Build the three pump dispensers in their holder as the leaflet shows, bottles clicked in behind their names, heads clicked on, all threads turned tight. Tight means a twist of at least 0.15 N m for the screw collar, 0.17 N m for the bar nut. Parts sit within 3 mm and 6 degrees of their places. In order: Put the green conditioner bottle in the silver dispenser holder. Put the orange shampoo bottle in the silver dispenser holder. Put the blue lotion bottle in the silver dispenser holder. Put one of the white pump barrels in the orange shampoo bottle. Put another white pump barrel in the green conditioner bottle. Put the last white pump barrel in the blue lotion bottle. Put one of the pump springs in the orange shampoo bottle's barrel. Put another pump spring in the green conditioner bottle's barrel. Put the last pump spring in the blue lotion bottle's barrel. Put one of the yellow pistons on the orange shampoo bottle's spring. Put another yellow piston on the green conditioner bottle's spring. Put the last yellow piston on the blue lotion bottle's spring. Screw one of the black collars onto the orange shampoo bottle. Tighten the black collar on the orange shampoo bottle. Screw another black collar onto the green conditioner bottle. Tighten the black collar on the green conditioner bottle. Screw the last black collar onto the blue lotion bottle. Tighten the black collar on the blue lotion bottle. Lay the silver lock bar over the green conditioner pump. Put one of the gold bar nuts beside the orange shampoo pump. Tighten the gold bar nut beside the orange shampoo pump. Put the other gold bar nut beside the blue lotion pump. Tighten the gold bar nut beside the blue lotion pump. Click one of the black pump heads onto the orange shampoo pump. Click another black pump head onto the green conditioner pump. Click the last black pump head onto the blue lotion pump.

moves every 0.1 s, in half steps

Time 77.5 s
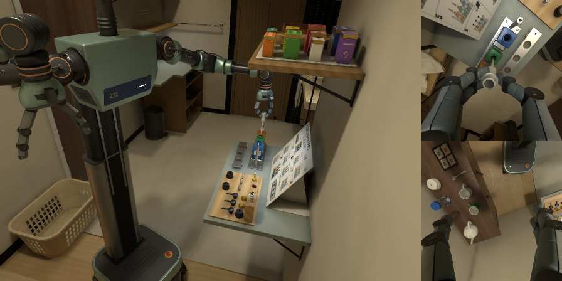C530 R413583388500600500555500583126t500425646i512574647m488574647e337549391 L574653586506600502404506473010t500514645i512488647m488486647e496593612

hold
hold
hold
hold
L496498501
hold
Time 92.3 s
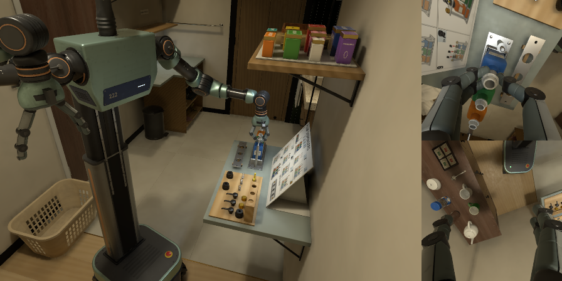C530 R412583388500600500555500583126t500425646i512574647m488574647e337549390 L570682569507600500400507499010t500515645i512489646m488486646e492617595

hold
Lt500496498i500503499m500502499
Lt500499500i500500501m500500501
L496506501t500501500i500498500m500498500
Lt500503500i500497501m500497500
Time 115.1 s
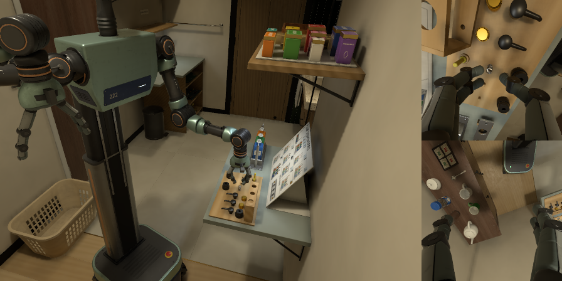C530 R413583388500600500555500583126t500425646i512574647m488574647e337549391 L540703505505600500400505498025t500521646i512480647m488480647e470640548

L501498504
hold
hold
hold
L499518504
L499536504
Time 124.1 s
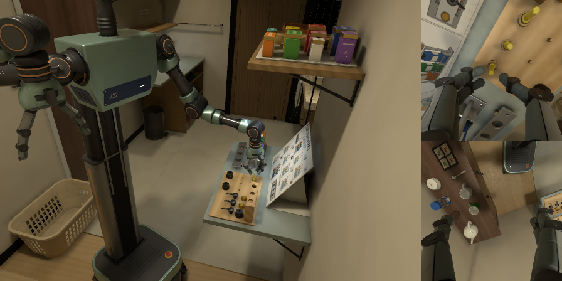C530 R413583388500600500555500583126t500425646i512574647m488574647e337549391 L561706528508600498404507473023t500520645i512481646m488481646e485634562

hold
hold
hold
hold
Lt500496500i500504500m500504500
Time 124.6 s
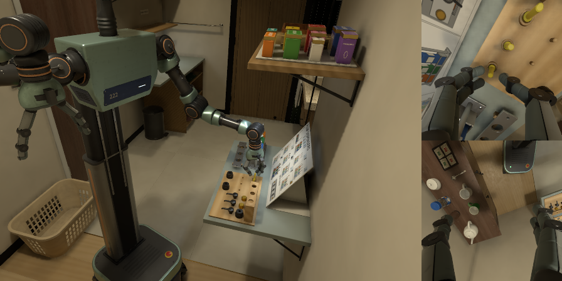C530 R413583388500600500555500583126t500425646i512574647m488574647e337549391 L561707528508600497404507473023t500520645i512481646m488481646e485634562

hold
Lt500496500i500504500m500504500
Lt500496500i500504500m500504500
Lt500496500i500504500m500504500
Lt500496500i500504500m500504500
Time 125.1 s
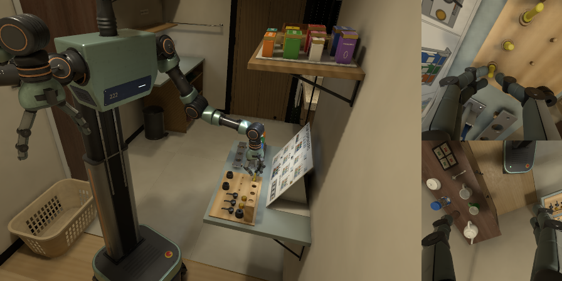C530 R413583388500600500555500583126t500425646i512574647m488574647e337549391 L561707528508600497404507473010t500514645i512487646m488487646e485634562

Lt500496500i500504500m500504500
Lt500496500i500504500m500504500
Lt500496500i500505500m500504500
Lt500496500i500505500m500504500
Lt500501500i500499500m500504500
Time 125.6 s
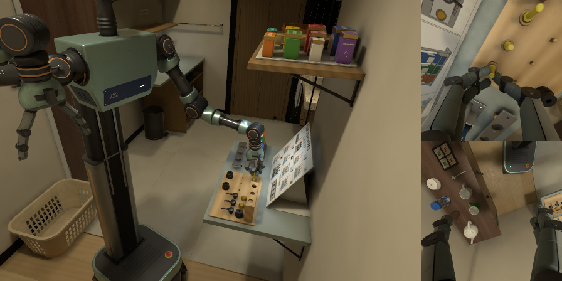C530 R413583388500600500555500583126t500425646i512574647m488574647e337549391 L561707528508600497404507473001t500510646i512490647m488493646e485634562

Lt500498499i500503499m500501500
Lt500492496i500508496m500504497
Lt500486494i500512495m500508496
L501482504t500485492i500514494m500509495
L506452511t500487494m500507497
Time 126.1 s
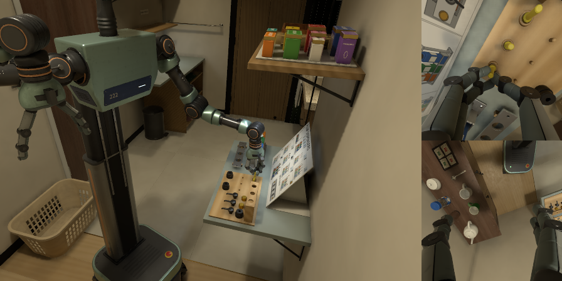C530 R413583388500600500555500583126t500425646i512574647m488574647e337549391 L561706528508600497404507473000t500507644i512491647m488498644e485634562

L516430526500498500500i500515494
L529424545500494500500i500515493
L541430562500492500500
L551434571500490500500
L549440574498492501500
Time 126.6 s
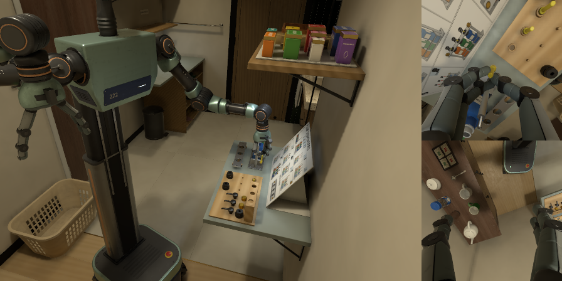C530 R413583388500600500555500583126t500425646i512574647m488574647e337549391 L571687542509600498406508467000t500506644i512490647m488499643e491628573

L551440578500492500500
L543444580500492500500
L538444584500490500500
L530448591500490500500
L522454594500492500500
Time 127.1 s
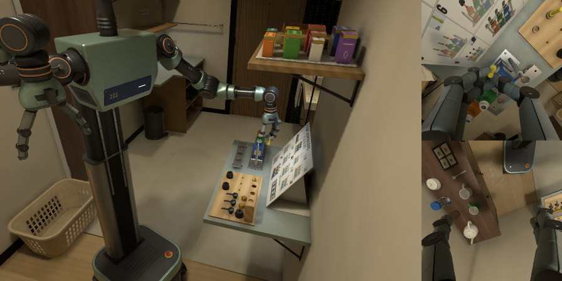C530 R413583388500600500555500583126t500425646i512574647m488574647e337549390 L581674561509600498408507460000t500506644i512490647m488499643e499617585

L513462597500492500500
L502468601500492500500
L492474603500492500500
L484478605502492499500
L477484603500492500500
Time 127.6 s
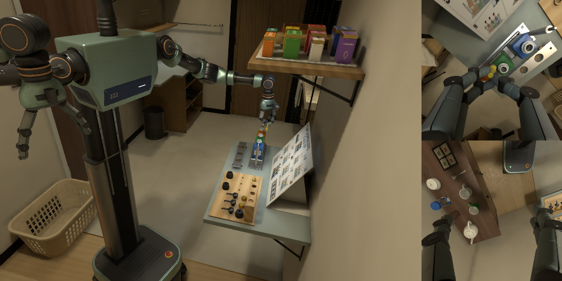C530 R413583388500600500555500583126t500425646i512574647m488574647e337549390 L581666590509600500412507453000t500506644i512490647m488499643e498604602

L476488600500492500500i500516493
L480496588500492500500
L485510560
L490514533500498500500
L496508512
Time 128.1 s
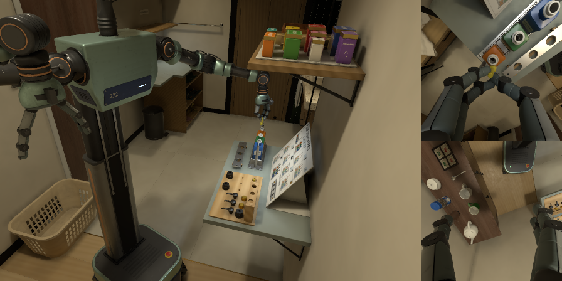C530 R413583388500600500555500583126t500425646i512574647m488574647e337549391 L577668607509600499414507449000t500506644i512491647m488499643e494595613

hold
hold
hold
L496498501
L496498501
L494498500
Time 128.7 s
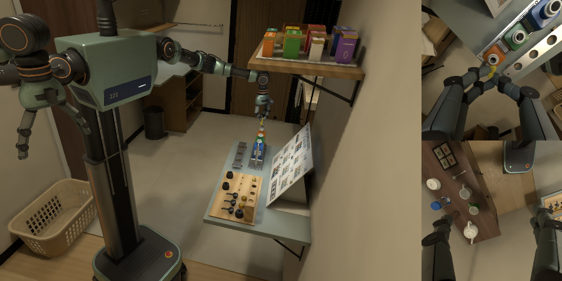C530 R413583388500600500555500583126t500425646i512574647m488574647e337549391 L577668607509600500414507449000t500506644i512491647m488499643e494595613

hold
Lt500489495i500517492
hold
hold
L502506495501500491500t500482490i500522489m500510495
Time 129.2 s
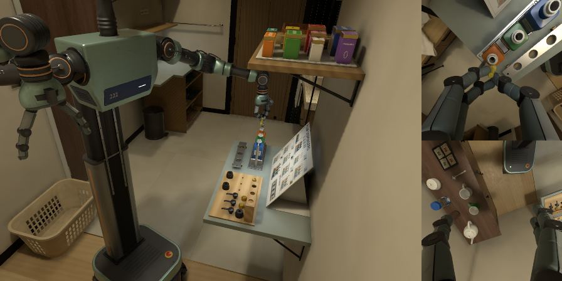C530 R413583388500600500555500583126t500425646i512574647m488574647e337549391 L577668607509600500414507449000t500507644i512491647m488499643e494594613

L507514489502500487500t500480489i500523488m500511494
L503516490500500489500m500511494
L500512494i500524487
L497510497
L497510499
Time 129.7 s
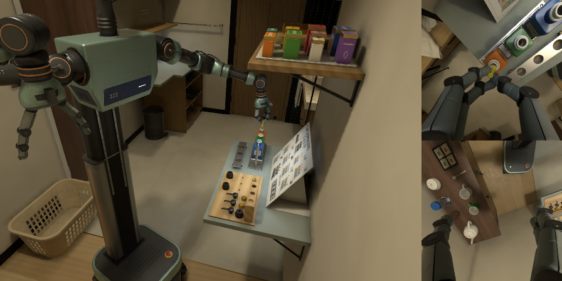C530 R413583388500600500555500583126t500425646i512574647m488574647e337549391 L578672605515599500415513449000t500506644i512491647m488501643e492595614

L498512501
L498512501
L498508501
hold
hold
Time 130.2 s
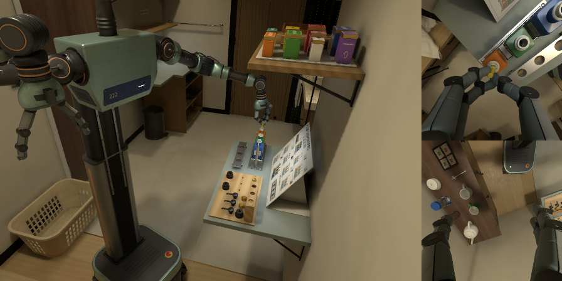C530 R413583388500600500555500583126t500425646i512574647m488574647e337549391 L578674605516599500415514449000t500506644i512491647m488501643e492597613

hold
L497514503
L496522501
L496526501
L496530501
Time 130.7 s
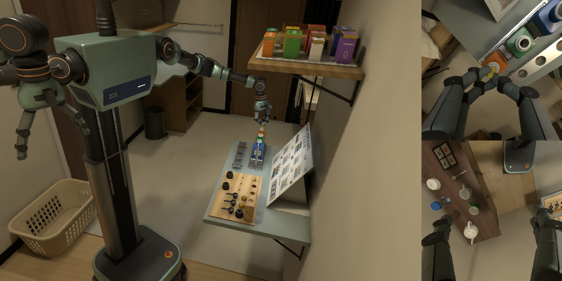C530 R412583388500600500555500583126t500425646i512574647m488574647e337549391 L578675605516599500415514450000t500505644i512491647m488501643e492599612

hold
hold
L498510505t500483491i500525487
L498502505
hold
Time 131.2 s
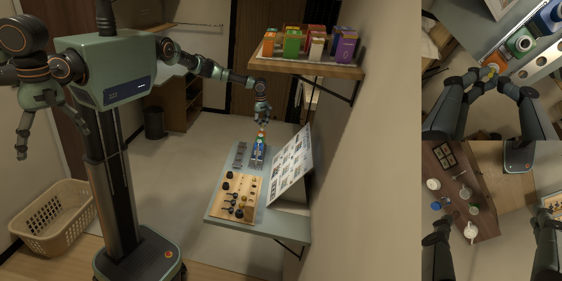C530 R413583388500600500555500583126t500425646i512574647m488574647e337549391 L578676605516599500415514450000t500506644i512491647m488501643e492600611

L495502504
hold
hold
Lt500486493i500519490m500508496
Lt500495498i500507497m500503499
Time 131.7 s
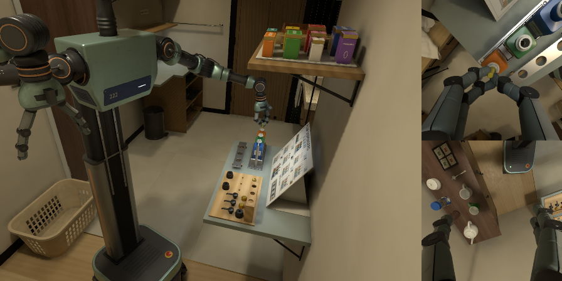C530 R413583388500600500555500583126t500425646i512574647m488574647e337549391 L578676605516599500415514450000t500506644i512490647m488501643e492599612

Lt500501500i500499500m500499500
Lt500502500i500498500m500498500
Lt500503500i500498500m500497500
Lt500504500i500497500m500496500
Lt500510501i500491499m500487502
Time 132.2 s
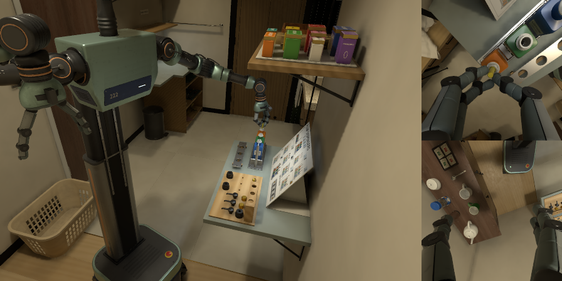C530 R413583388500600500555500583126t500425646i512574647m488574647e337549391 L578677605515599500415513449002t500510644i512486647m488496643e492600611

Lt500510501i500493499m500486502
Li500496500m500488503
Li500499500m500493501
L498492501t500502500m500496501
L497468499
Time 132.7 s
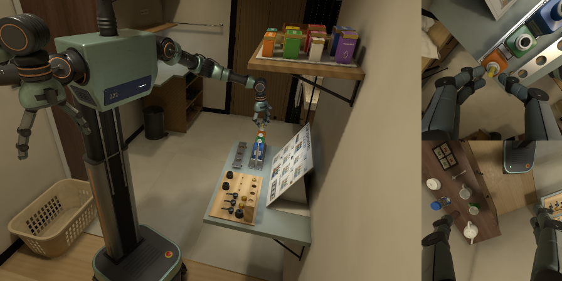C530 R413583388500600500555500583126t500425646i512574647m488574647e337549391 L578676605515599500415513449021t500519645i512481647m488482646e492599612

L495444491
L488440472
L478454450500502500500
L468476427501506502500
L464494411499508503500
